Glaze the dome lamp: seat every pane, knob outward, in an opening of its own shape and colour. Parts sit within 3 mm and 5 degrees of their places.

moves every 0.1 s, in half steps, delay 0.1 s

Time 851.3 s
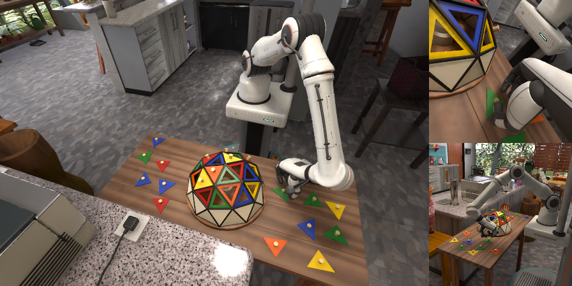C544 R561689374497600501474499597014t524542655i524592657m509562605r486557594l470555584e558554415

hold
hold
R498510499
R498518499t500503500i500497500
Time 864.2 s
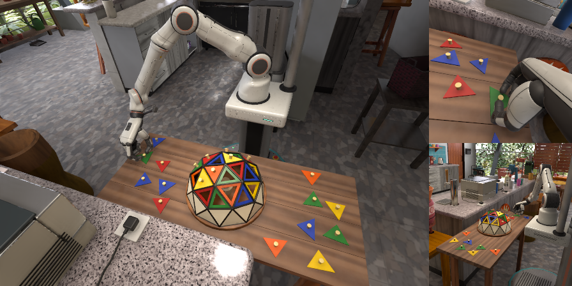C544 R403695429525595481442500418008t524546654i525588657m509562605r486557593l469555584e467556478

Rt500502500i501494500
Rt500503500i500494500
Rt500503500i500494499
Rt500499500i500499499
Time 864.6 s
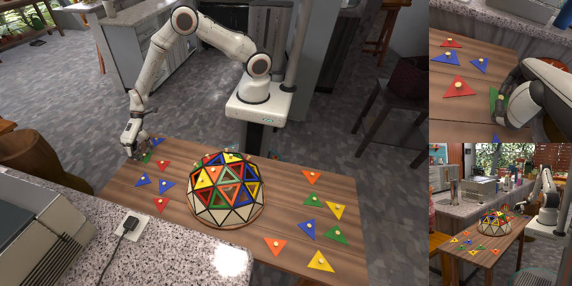C544 R403695429525595481442499418002t524548655i526582657m509562605r486557593l469555584e467556478

Rt500501499i500498498m500500499r500500499
Rt501503498i501496498m500500496r500500496l501501497
R502496501m500500495l501501496
R502484501t501504499m500500495r500500496
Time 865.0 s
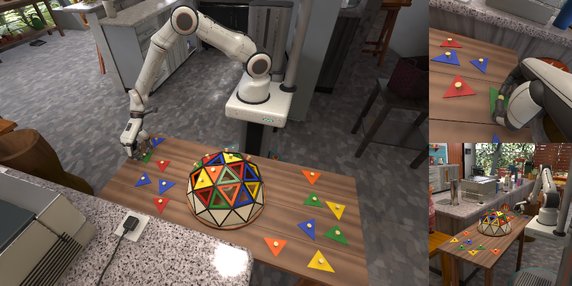C544 R403695429525595481442499418001t524548654i526580656m509562604r486557592l470556583e467556478

R503470499t500504499m500500495r500500496l501501497
R506450499502498501500i500496499m500500496r500500496l501501497
R510434499502496501500m500500496r500501496l500501497
R516412498498492503500m500500496r500501496l500501497
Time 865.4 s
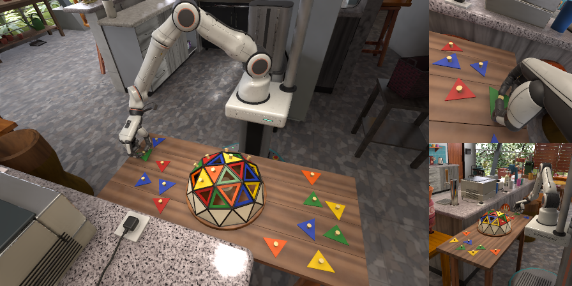C544 R403689429525595482443499418001t524549654i526580657m509562597r486557587l470557579e470552478

R523402498496484507500
R525400498493476510500m500501497r499501498l500501497
R531404496492470512500
R534414496492468512500r499502499
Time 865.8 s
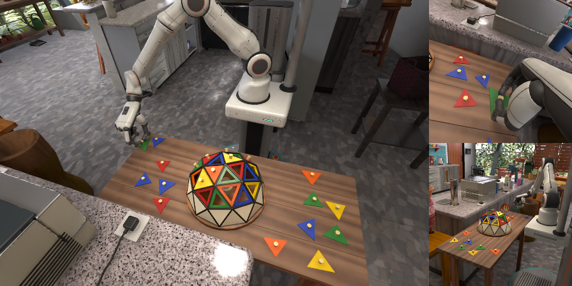C544 R407669428521596482452494412001t524549654i526580657m509562593r486558583l470558575e480540479

R534420496492468512500
R537424495492466512500
R541424496492466512500
R544426495492466512500
